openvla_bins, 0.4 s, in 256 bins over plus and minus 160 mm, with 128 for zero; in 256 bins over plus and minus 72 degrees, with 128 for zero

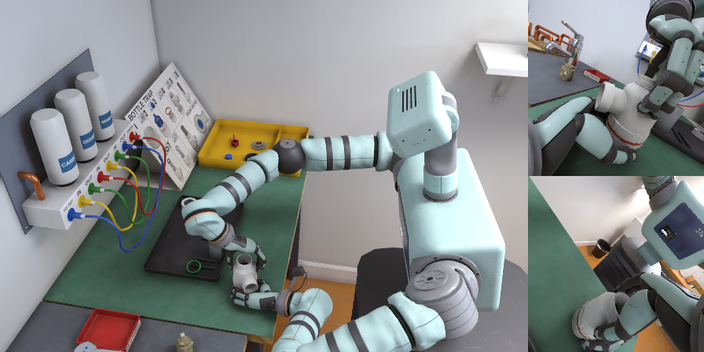R -47 225 1212, 0 80 60, 100 -2 2, 50, tips 13 6 105, 18 69 105, 3 69 105. L -47 283 1249, -44 -25 86, 88 -28 37, 49, tips 12 -8 105, 17 -69 105, 4 -70 106. Base. Camera 991, 0 -80 -60

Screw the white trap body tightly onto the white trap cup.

128 128 128 128 148 143 112 128 128 128 128 128 128 128 128 128 128 128 128 128 128 128 108 128 128 128 128 128 128 128 128 128 128 128 128
